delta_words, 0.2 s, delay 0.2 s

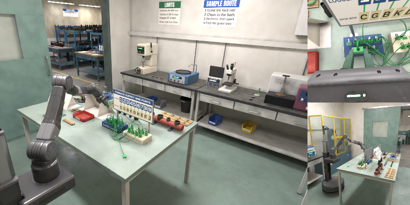R -400 698 1683, 36 82 45, 78 0 -62, 24. Base. Camera 948, 1 36 93, 100 -4 0

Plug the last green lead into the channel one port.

R left 1 down 65 away 88 ccw 1 close 24
